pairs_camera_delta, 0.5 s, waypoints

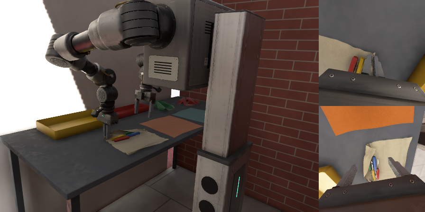R -87 39 1189, -13 98 14, 77 19 -61, 91. L -257 145 1091, -8 96 27, -76 -24 60, 7. Base. Camera 448, 4 -97 -25

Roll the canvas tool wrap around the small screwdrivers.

R: position x=+0 y=+0 z=+0 rotation rx=+0.1 ry=+0.1 rz=+0.1 | L: position x=+11 y=-11 z=-13 rotation rx=+3.7 ry=-0.8 rz=+4.1 grip=-1 | base forward=+0 left=+0 turn_left=+0.0
